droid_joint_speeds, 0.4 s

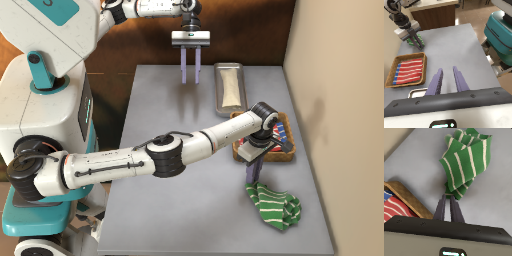R joints 97 3 -109 36 -71 85 84, 625 -103 18, -1 0 -100, -80 -60 1, 14. L joints 103 62 -90 88 -42 84 -68, 462 211 178, -8 -70 -70, -99 11 0, 33. Torso joints 302. Base. Camera 357 -829 938, 8 72 -68, 99 -10 0

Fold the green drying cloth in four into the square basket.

[0.00, 0.04, 0.00, 0.04, 0.00, -0.01, -0.05, 0.80, 0.00, 0.00, 0.00, 0.00, 0.00, 0.00, 0.00, 0.74, 0.000, 0.000, 0.000, 0.000]
